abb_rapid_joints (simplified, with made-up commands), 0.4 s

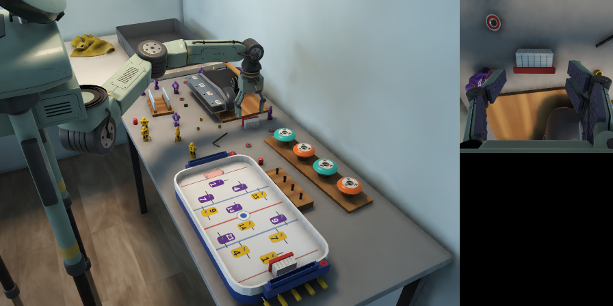R joints -50 101 104 59 -107 -84 -89, 839 242 827, 0 0 -100, -99 13 0, 84. Torso joints 619. Base. Camera 178 -955 1608, 35 73 -59, 90 -43 0
MoveAbsJ [-50.4,101.3,103.9,59.3,-107.1,-84.2,-89.2], v10, fine, tool0;
g_MoveTo 83.5;
Set_torso [619.2];
Set_base [0.0,0.0,0.0];

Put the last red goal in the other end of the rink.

MoveAbsJ [-50.6,100.5,103.9,59.6,-106.5,-83.3,-89.2], v30, fine, tool0;
Set_base [0.0,-0.1,0.0];
